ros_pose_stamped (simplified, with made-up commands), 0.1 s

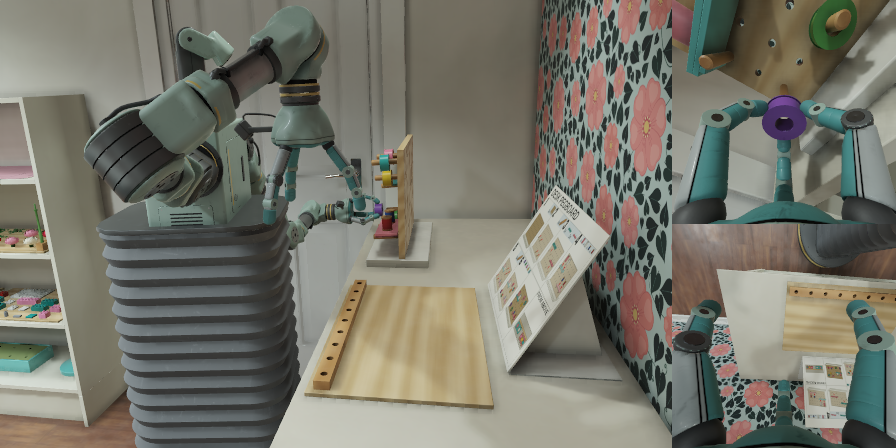R 304 -410 351, 0 0 -100, 57 82 0, 142, tips 0 -82 147, 71 41 147, -71 41 147. L 442 624 79, 99 -16 5, -12 -86 -49, 43, tips 0 29 146, 25 -14 146, -26 -15 146. Base. Camera 388 -1193 530, -5 96 -26, 100 4 -5
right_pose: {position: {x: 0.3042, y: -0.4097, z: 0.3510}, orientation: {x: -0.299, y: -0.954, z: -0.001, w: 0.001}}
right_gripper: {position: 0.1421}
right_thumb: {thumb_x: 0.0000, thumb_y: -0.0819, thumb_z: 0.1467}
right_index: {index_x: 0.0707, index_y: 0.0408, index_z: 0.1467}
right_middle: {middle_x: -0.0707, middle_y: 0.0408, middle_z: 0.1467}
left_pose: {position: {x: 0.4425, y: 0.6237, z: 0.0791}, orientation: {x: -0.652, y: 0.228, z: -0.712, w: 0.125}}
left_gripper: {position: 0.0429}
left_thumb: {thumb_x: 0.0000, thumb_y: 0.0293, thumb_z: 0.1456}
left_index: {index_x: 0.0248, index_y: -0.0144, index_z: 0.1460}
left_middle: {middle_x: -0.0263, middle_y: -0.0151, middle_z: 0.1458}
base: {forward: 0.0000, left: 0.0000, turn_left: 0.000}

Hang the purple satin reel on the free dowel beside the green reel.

right_thumb: {thumb_x: 0.0000, thumb_y: -0.0818, thumb_z: 0.1467}
right_index: {index_x: 0.0707, index_y: 0.0408, index_z: 0.1468}
left_pose: {position: {x: 0.4501, y: 0.6235, z: 0.0791}, orientation: {x: -0.646, y: 0.226, z: -0.718, w: 0.127}}
left_gripper: {position: 0.0279}
left_thumb: {thumb_x: 0.0000, thumb_y: 0.0175, thumb_z: 0.1410}
left_index: {index_x: 0.0117, index_y: -0.0057, index_z: 0.1400}
left_middle: {middle_x: -0.0133, middle_y: -0.0072, middle_z: 0.1408}
